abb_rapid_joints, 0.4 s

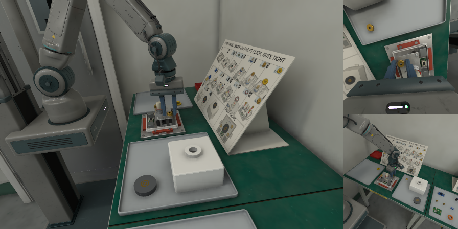R joints -1 25 -26 116 16 42 -114, 478 -150 72, 1 0 -100, -99 16 -1, 26. Torso joints 449. Base. Camera 447 -750 376, 6 88 -47, 99 -11 -9
MoveAbsJ [-1.4,25.1,-25.5,115.7,15.6,42.1,-114.2], vmax, fine, tool0;
g_MoveTo 26.5;
Set_torso [448.5];
Set_base [0.0,0.0,0.0];

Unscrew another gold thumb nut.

MoveAbsJ [-10.9,27.6,-37.4,115.6,23.4,44.0,-69.3], vmax, fine, tool0;
